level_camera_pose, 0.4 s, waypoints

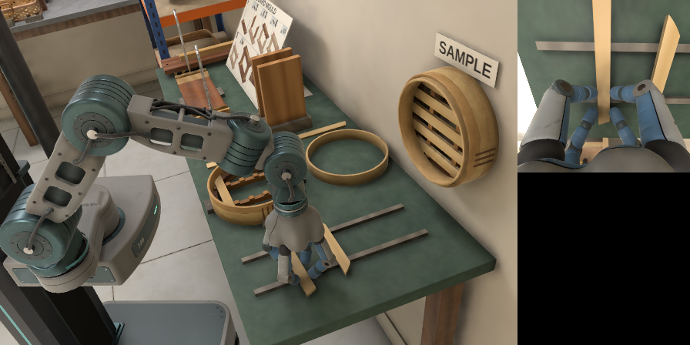R -21 689 602, 0 100 -1, 90 0 -44, 34, tips 0 -27 156, 27 0 156, 0 27 156, -26 0 155. Base. Camera 720, -9 59 80, 99 15 0
R495672401500600499590500456034t500500500i500500500m500500500r500500500 B500500500

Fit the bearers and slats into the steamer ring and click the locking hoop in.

R498664403500600499590500456042t500496502i504500501m500504501r496500502
